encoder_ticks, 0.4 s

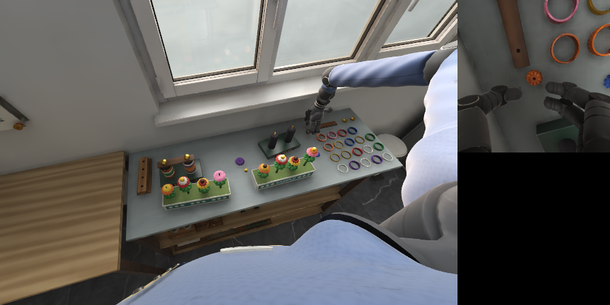R joints 83 56 -123 66 -51 11 -60, 762 -700 778, 1 1 -100, -97 26 -1, 38, tips 0 -31 159, 15 29 160, -15 29 160. Torso joints 847. Base. Head -15 55. Camera 127 -29 1652, 55 -14 -82, -26 -97 0
2991,2689,649,2805,1465,2168,1366,38,0,-31,159,15,29,160,-15,29,160,847,0,0,2048,1877,2674

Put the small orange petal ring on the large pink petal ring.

2956,2675,650,2756,1491,2188,1348,37,0,-31,159,15,29,160,-15,29,160,847,0,0,2048,1878,2673
